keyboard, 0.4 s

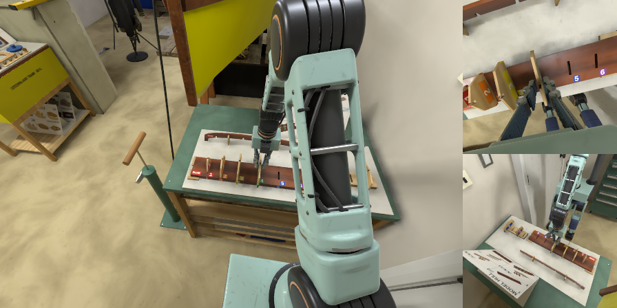R 120 666 478, 0 100 0, 99 0 -15, 18. Base. Head 9 52. Camera 773, 0 78 62, 100 0 0

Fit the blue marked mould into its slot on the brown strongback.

> d43 r35 s3
